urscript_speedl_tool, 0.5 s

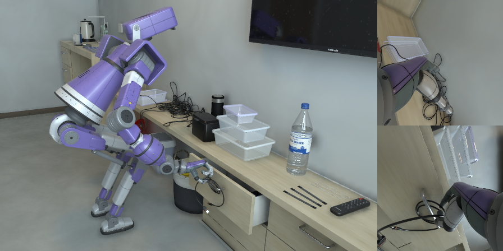R 117 728 1369, 71 67 -22, 65 -50 58, 1, tips 17 34 106, 19 56 107, 7 43 69, -10 41 63. L -244 370 2212, 97 23 -11, -1 -38 -92, 96, tips 15 12 123, 21 -106 124, 4 -106 125, -13 -107 122. Camera 1145, 1 32 95, 100 -2 0

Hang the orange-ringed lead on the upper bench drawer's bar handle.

speedl(in_tool([0.000, -0.010, -0.009, 0.17, -0.03, 0.07]), a=5) # right
rq_move(226) # right
set_thumb([-0.001, -0.016, 0.002]) # right
set_index([-0.001, 0.015, 0.000]) # right
set_middle([0.000, -0.002, 0.005]) # right
set_ring([0.000, 0.000, 0.000]) # right
speedl(in_tool([0.000, 0.000, 0.000, 0.00, 0.00, 0.00]), a=5) # left
rq_move(0) # left
set_thumb([0.000, 0.000, 0.000]) # left
set_index([0.000, 0.000, 0.000]) # left
set_middle([0.000, 0.000, 0.000]) # left
set_ring([0.000, 0.000, 0.000]) # left
